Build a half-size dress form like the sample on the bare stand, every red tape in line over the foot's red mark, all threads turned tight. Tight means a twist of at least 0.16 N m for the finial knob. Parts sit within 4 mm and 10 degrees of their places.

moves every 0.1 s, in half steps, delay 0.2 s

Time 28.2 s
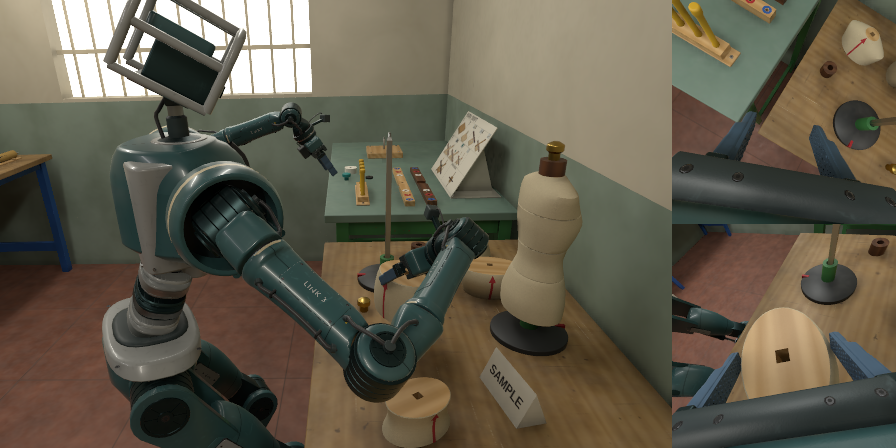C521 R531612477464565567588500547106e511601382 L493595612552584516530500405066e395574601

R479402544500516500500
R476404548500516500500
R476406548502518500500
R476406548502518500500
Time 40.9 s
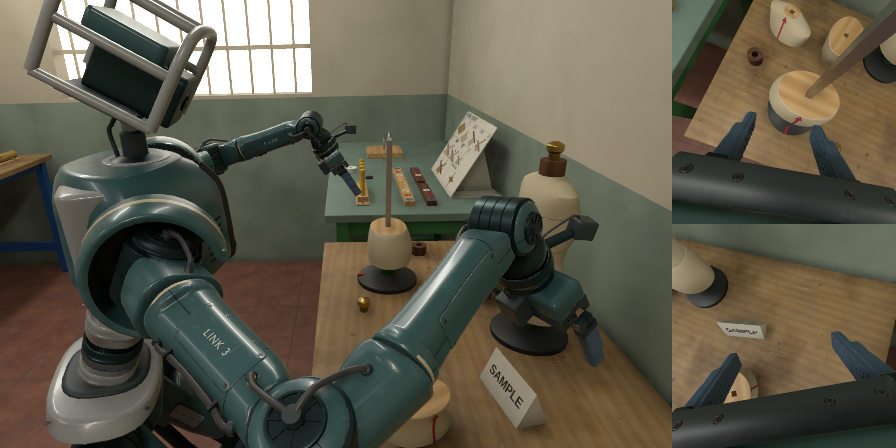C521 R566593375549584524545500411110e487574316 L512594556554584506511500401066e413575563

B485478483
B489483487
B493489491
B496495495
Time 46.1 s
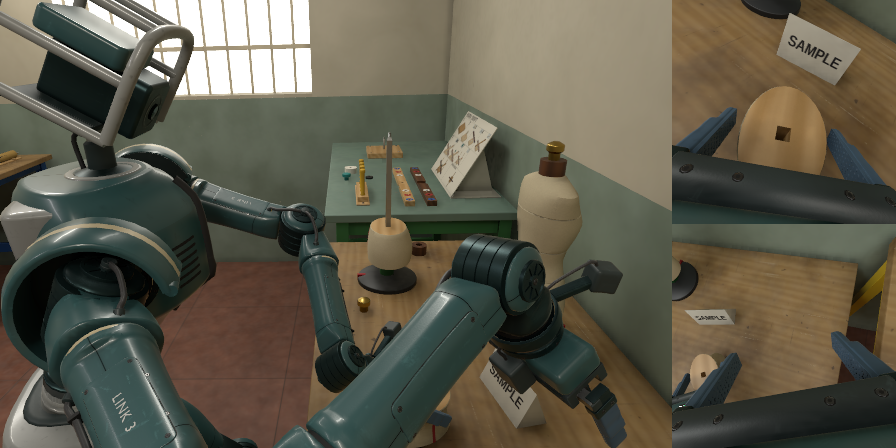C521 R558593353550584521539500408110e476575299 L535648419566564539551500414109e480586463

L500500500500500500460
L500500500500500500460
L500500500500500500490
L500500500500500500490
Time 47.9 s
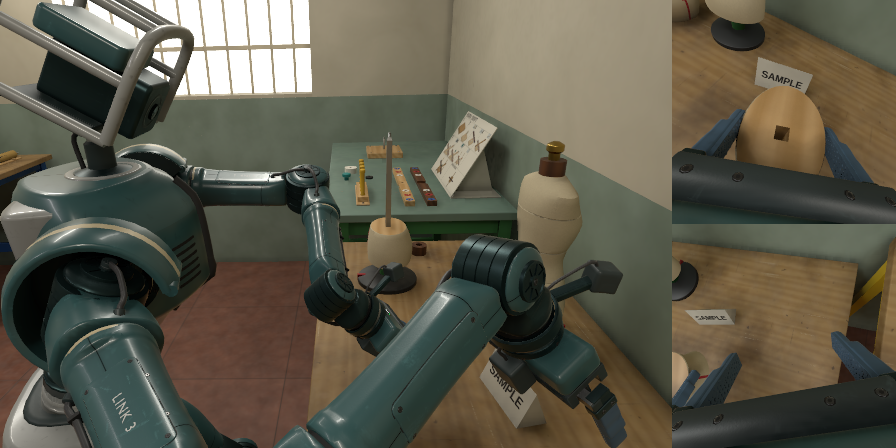C521 R558594353550584521539500408110e476575299 L536618417575564517522500402092e483566478

L502418494500536500500e489446548
L500418492500536500500
L500418492500536500500
L500420494500536500500
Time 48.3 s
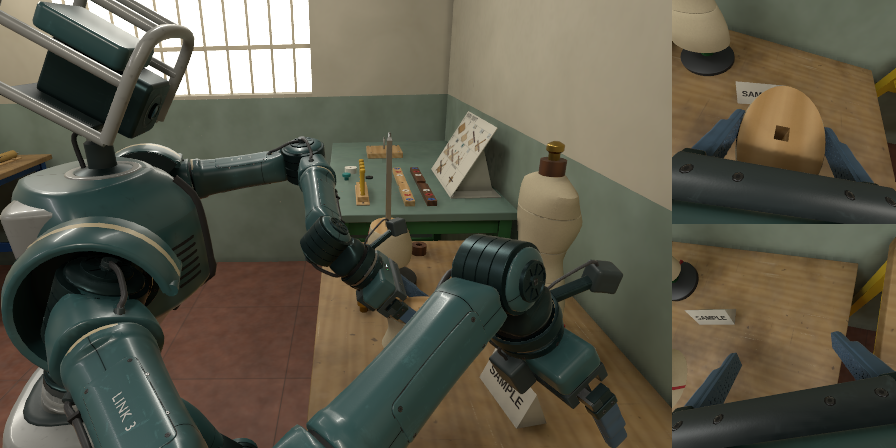C521 R558593353550584521539500408110e476574299 L536599415577564495494500400092e481554490

L500418494500536500500
L500418494500536500500
L500418494500536500500
L500418496500536500500
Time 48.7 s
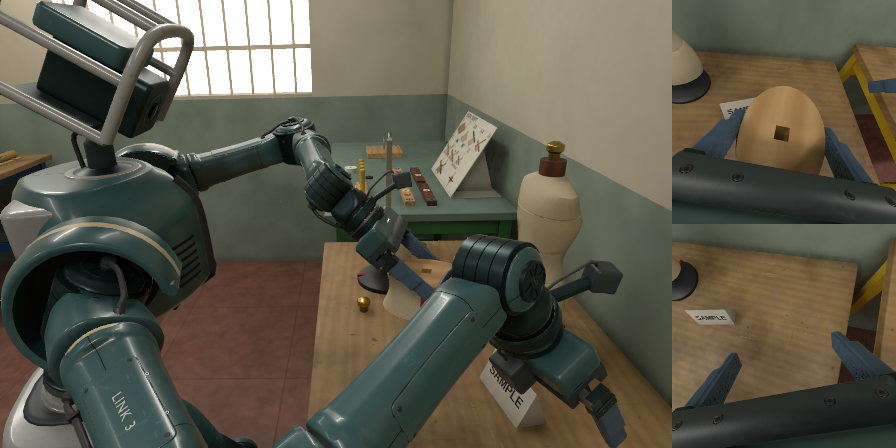C521 R558594353550584521539500408110e476574299 L535581414572564474467500406092e477547499

L498418496500536498500
L496420496500536498500
L494420500502536500500
L488424506502536500500
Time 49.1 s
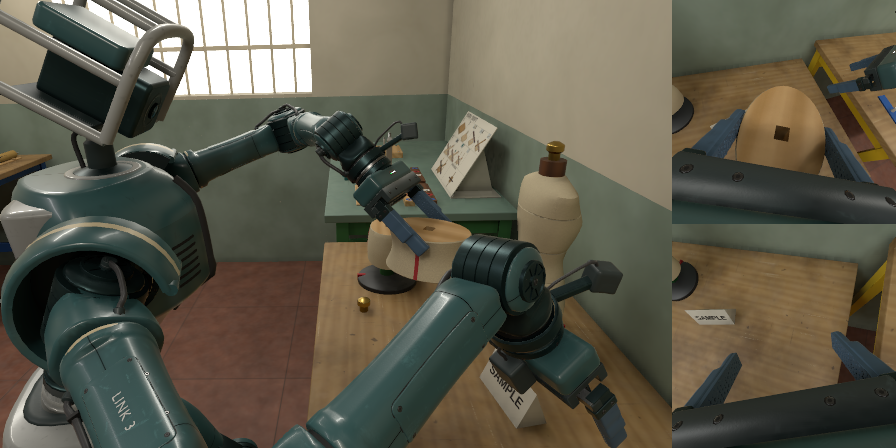C521 R558594353550584521539500408110e476574299 L534564412563564455442500419092e473543504

L482430514500536500500
L476436524500536500500
L470440530500536500500
L463446539500536500500
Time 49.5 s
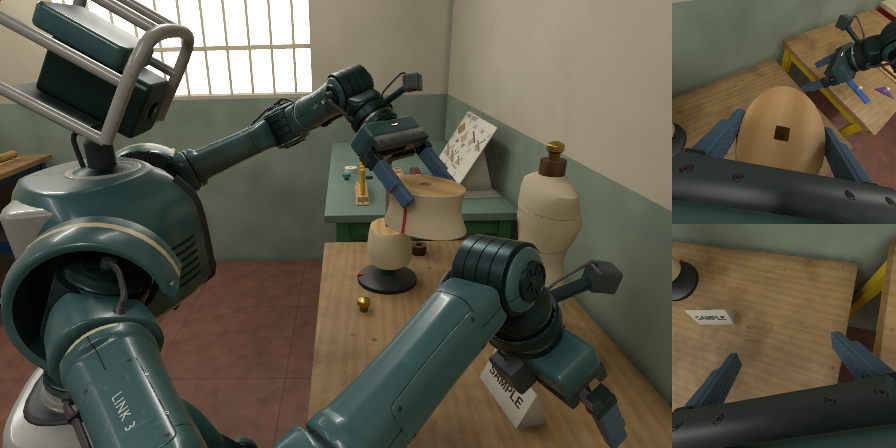C521 R558594353550584521539500408110e476574299 L530548415547564440422500438092e471542508

L459452545500536500500
L455462549500536500500
L453474551500536500500
L449486555500536500500
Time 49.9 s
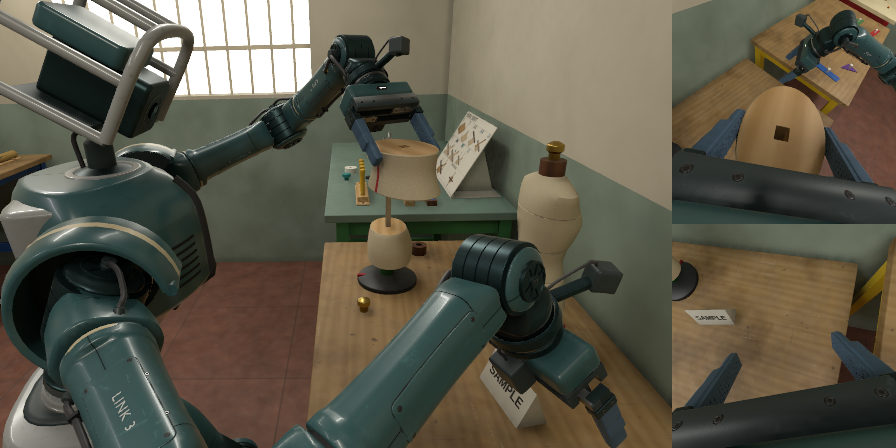C521 R558593353550584521539500408110e476574299 L521537425529564429407500462092e469544513

L447496559500536500500
L445504561502536502500
L445508561502536502500
L453508553502530500500
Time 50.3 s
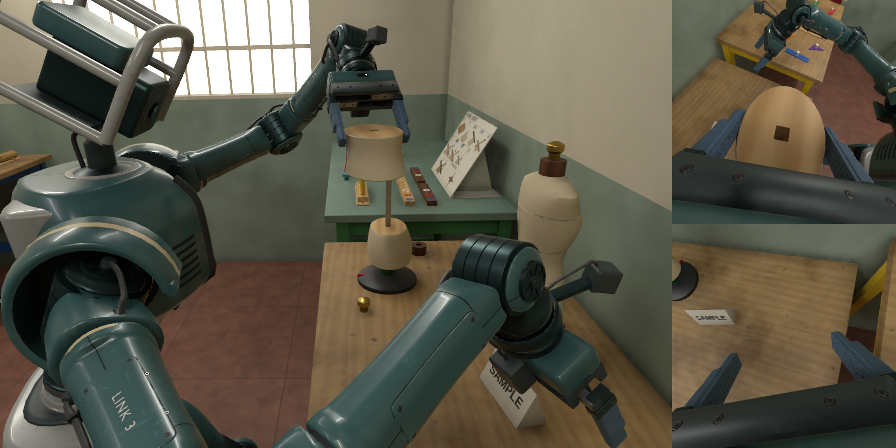C521 R558593353550584521539500408110e476574299 L509535437509564424401501489092e465549520

L463506541502524500500
L478506522
L494504506500504502500
hold
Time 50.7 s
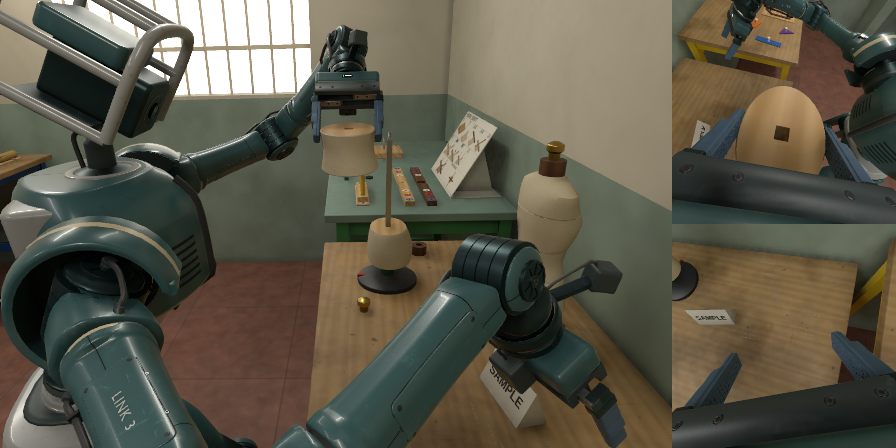C521 R558593353550584521539500408110e476574299 L501536446496564424400501507092e463552524

hold
hold
B501502500
B501504500
B502507500
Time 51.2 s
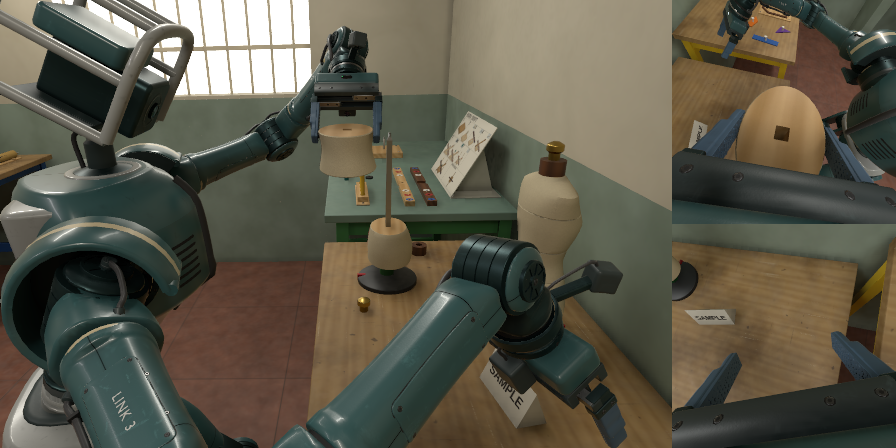C521 R558594353550584521539500408110e476574299 L501537446495564424400500507092e463553525

L500498502 B503510500
B504513500
B504516500
B504518500
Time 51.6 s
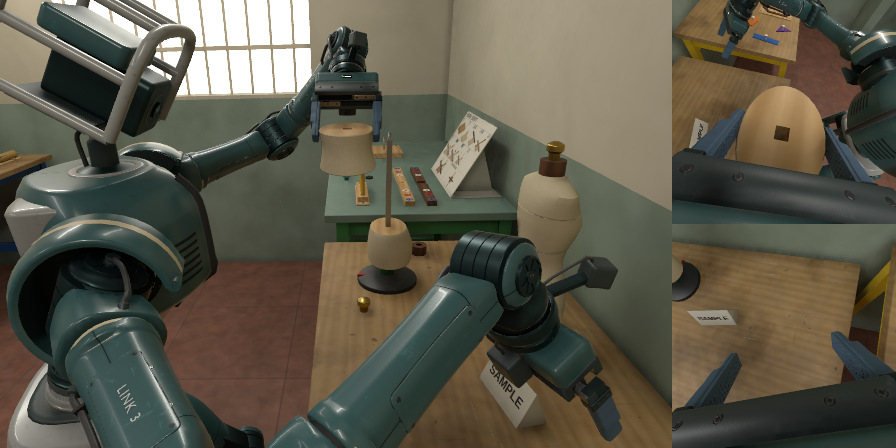C521 R559594356550584521539500408110e476574303 L501536450495564424400500507092e463553529

B505521500
B506523501
B507525501
B508527500
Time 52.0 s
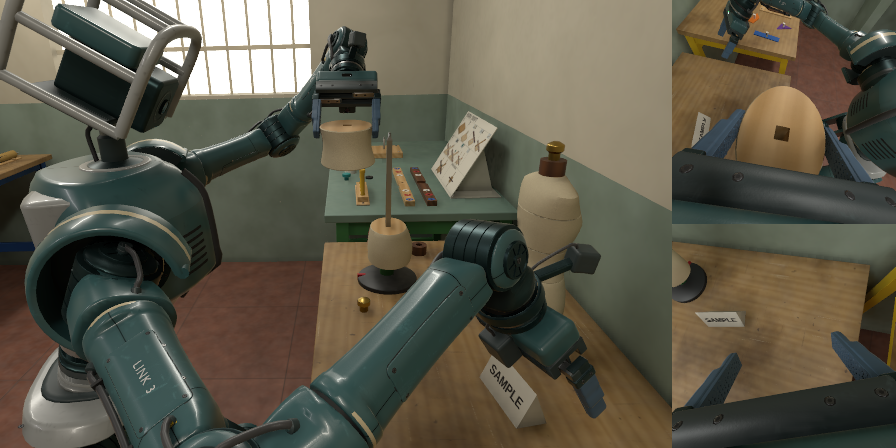C521 R559594367550584521539500408110e476574313 L501536460495564424400500507092e463553538

B508530500
B509532500
B509533500
L500500500 B509534500
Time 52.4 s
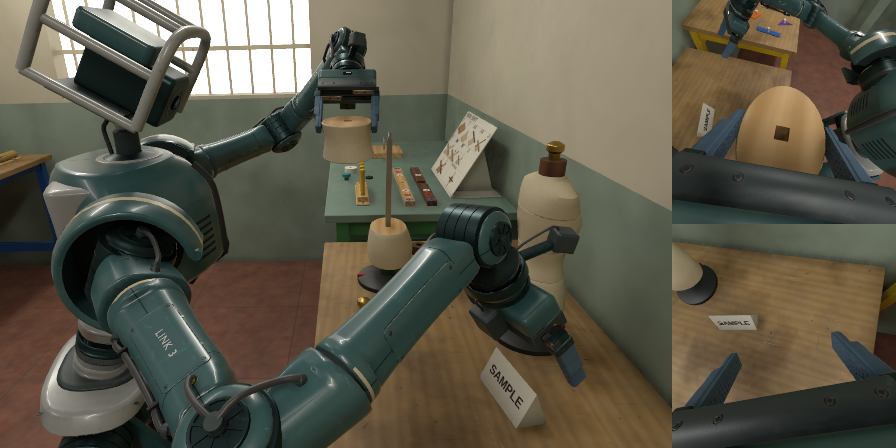C521 R559594378550584521539500408110e477574326 L502536472495564424400500507092e464553552

B510535500
B510537500
B510538501
B510539501
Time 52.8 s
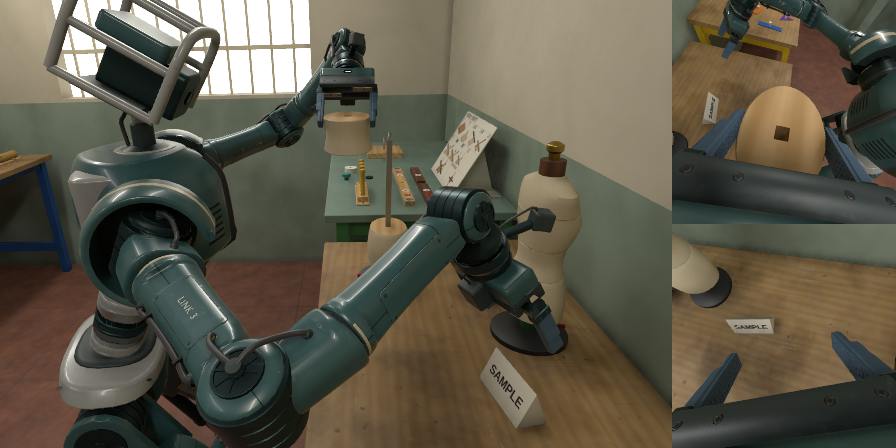C521 R560593394550584521539500408110e478574342 L502536488495564424400500507092e465553568

B511539500
B511539500
B511539500
B510539500
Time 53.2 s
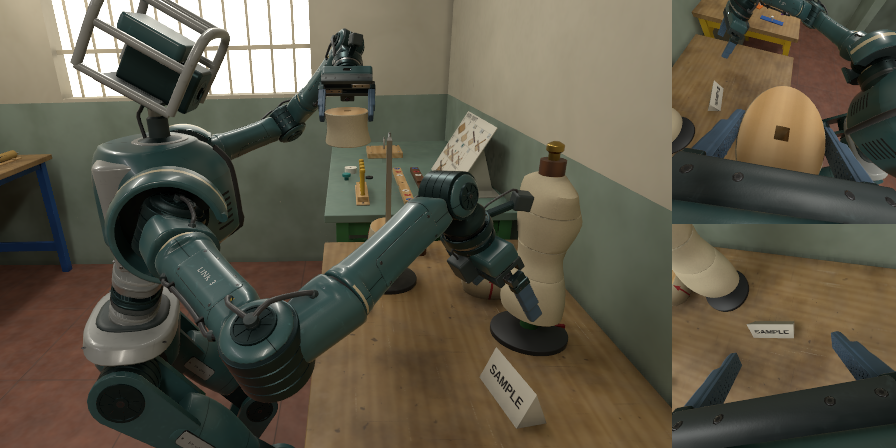C521 R561593412550584521539500408110e479574360 L503537506495564424400500507092e465553586

B510538500
B510538501
B510537501
B510536500
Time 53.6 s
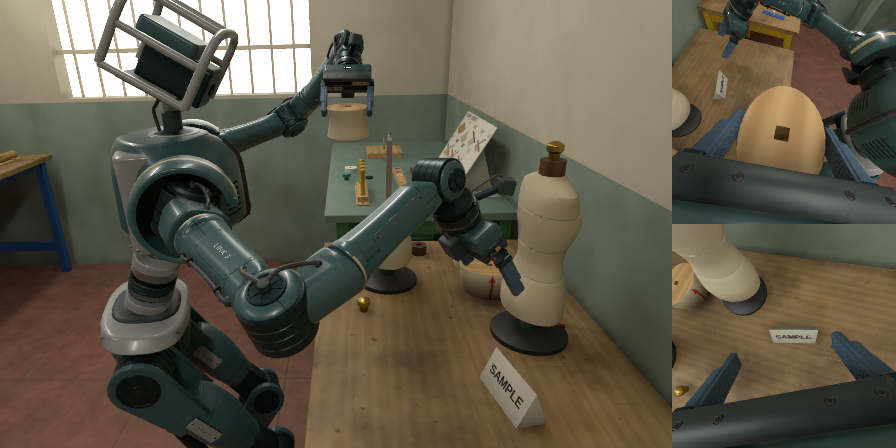C521 R561593430550584521539500408110e479574378 L504537523495564424400500507092e466553603

B510535500
B509533500
B509532500
B508530500
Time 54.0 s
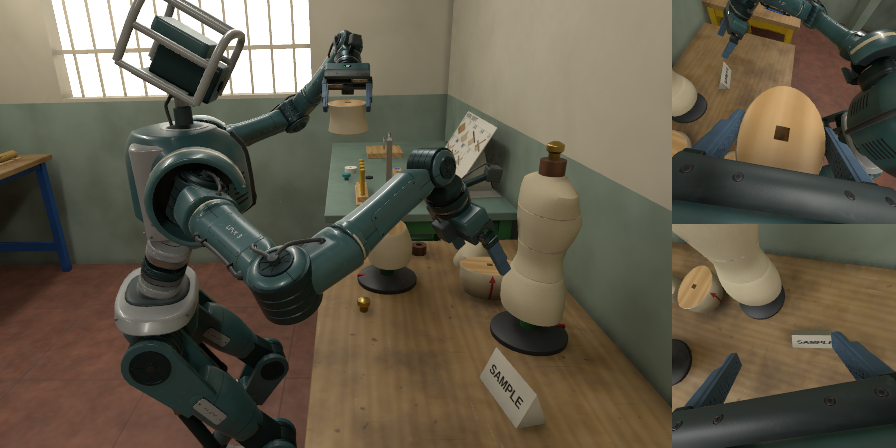C521 R562594446550584521539500408110e480574394 L504537540495564424400500506092e466553619

B508528500
B507526501
B506524501
B505521500
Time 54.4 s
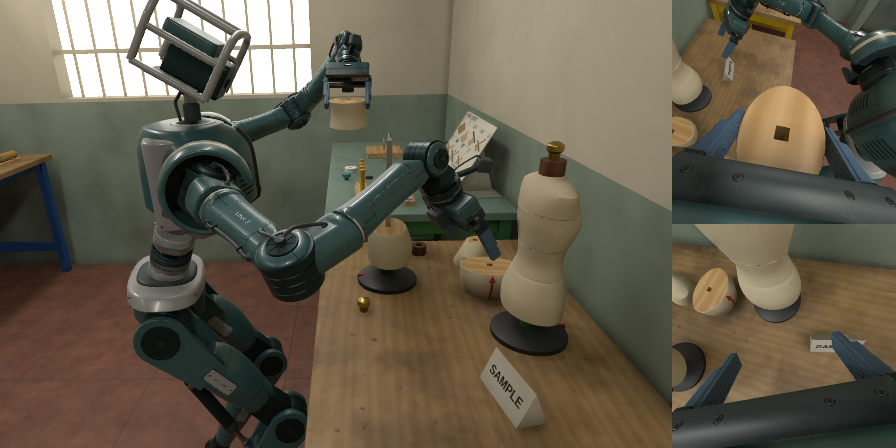C521 R563593460550584521539500408110e481574407 L505537553495564424400500506092e467553633

B505518500
B505516500
B504514500
B503511500
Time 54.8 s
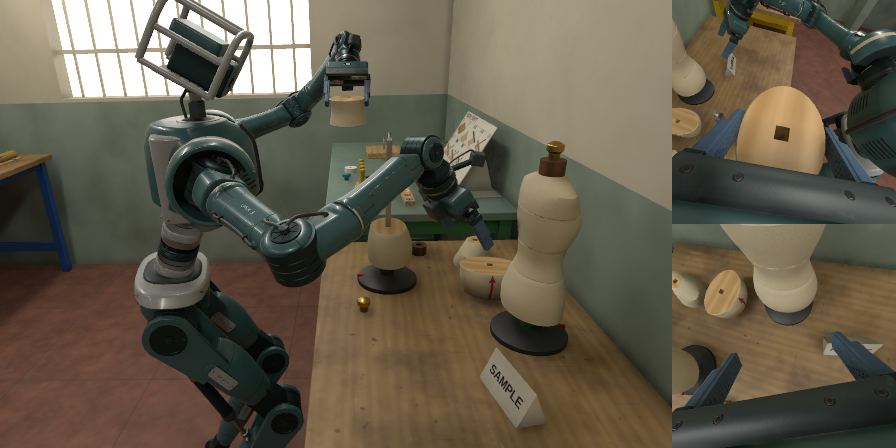C521 R563594470550584521540500408110e481574416 L505537564495564424400500506092e467553641

B502508500
B501505500
hold
hold
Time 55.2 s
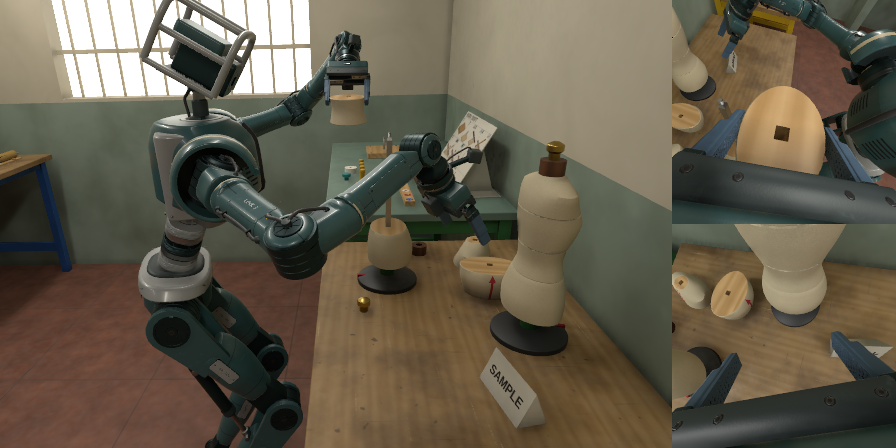C521 R563593474550584521539500408110e481574420 L505537567495564424400500506092e467553645

hold
hold
hold
L518500488
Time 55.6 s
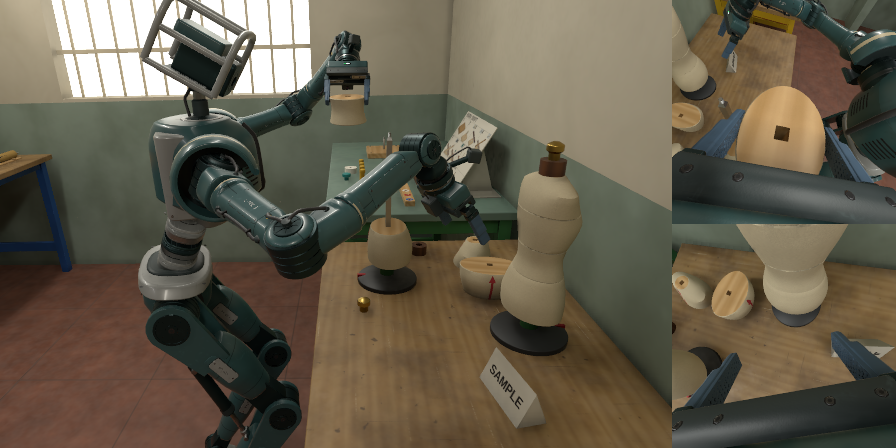C521 R563594474550584521540500408110e481574420 L505537568495564424400500506092e467553645

L538500472
L554500457
L566500451
L569500449
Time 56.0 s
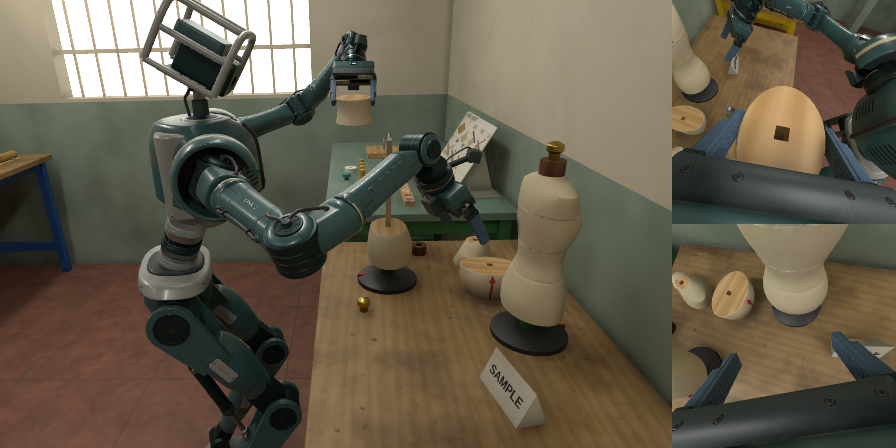C521 R563594474550584521539500408110e481574420 L512536562495564424400500507092e472551639

L569500449502498500500
L560502455
L548506466
L530512480500500498500
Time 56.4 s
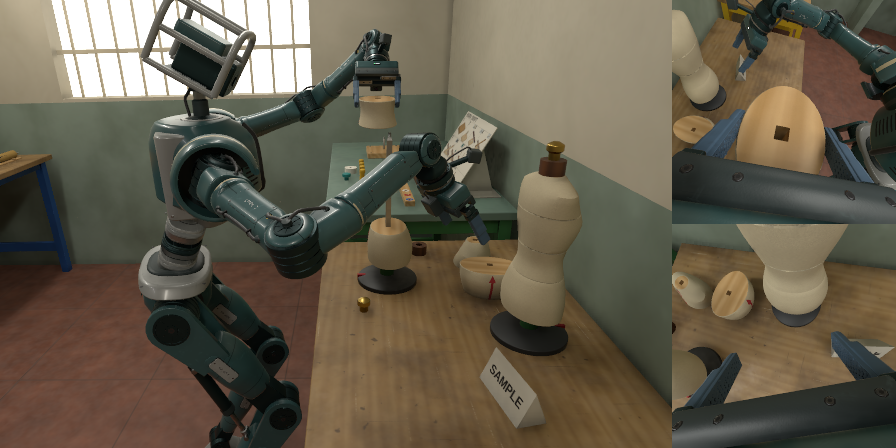C521 R563594474550584521539500408110e481574420 L528537551495565424400499507092e479546624

L514516492
L504512498
hold
hold
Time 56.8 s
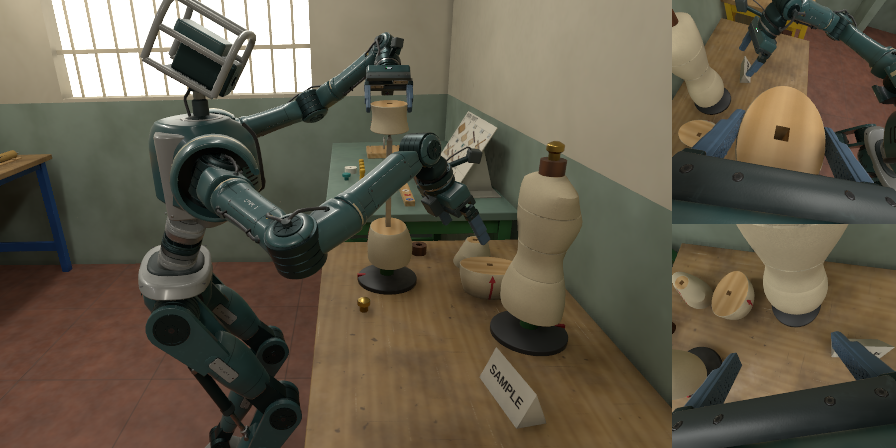C521 R563593474550584521540500408110e481574420 L531539549495565424400500507092e481547620

hold
L502504502
L502508502
L500510500
L500510500
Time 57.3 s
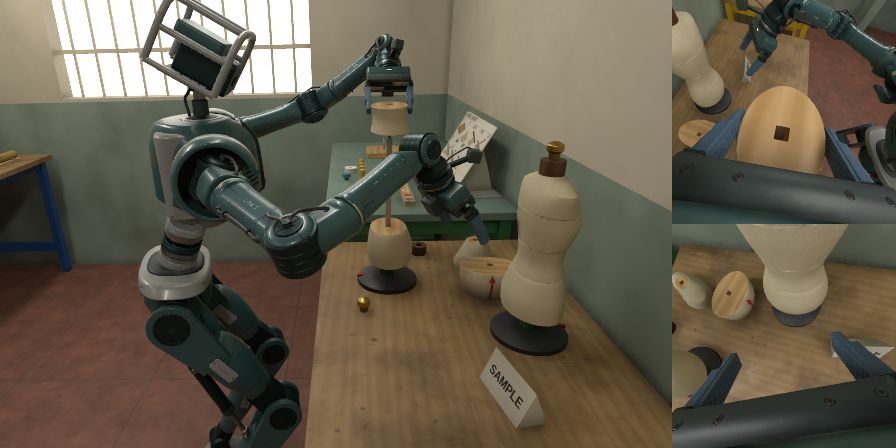C521 R563594474550584521540500408110e481574420 L531540549495565424400500507092e481547621

L500510500
L500510500
L498510500
L498510500
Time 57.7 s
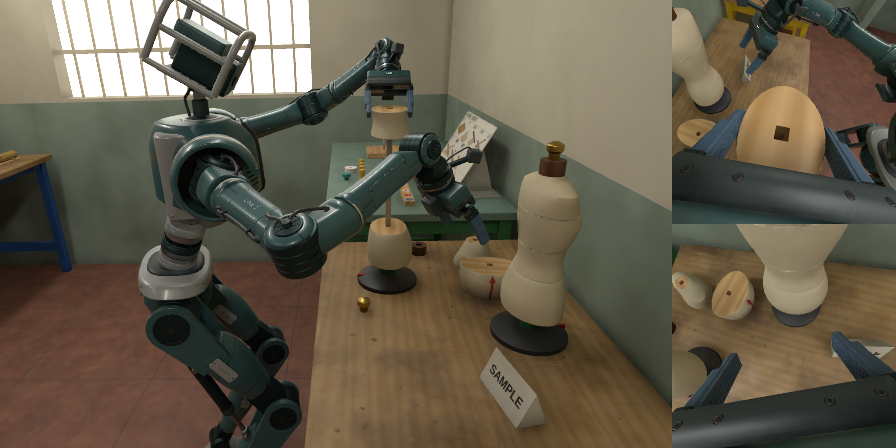C521 R563594474550584521540500408110e481574420 L532543549495565424400500507092e481549621

L500510500
L502510500
L500510500
L500510502
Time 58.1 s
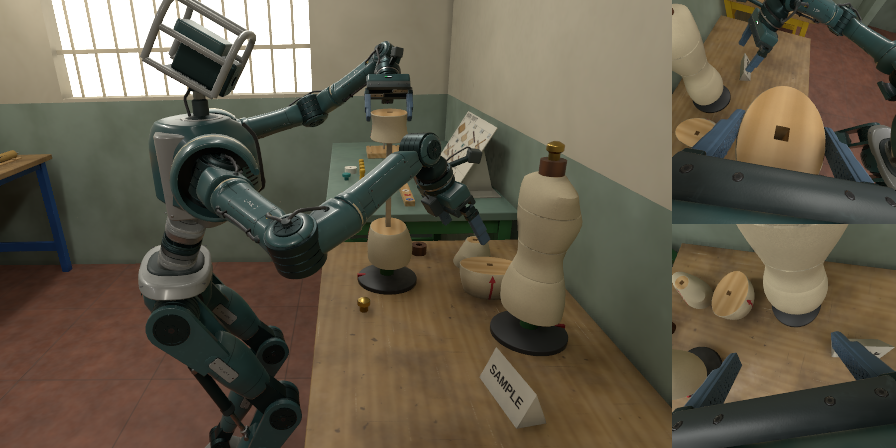C521 R563594474550584521540500408110e481574420 L531545549495565424400500507092e481551622

L500510500
L500508498
L498504500
hold
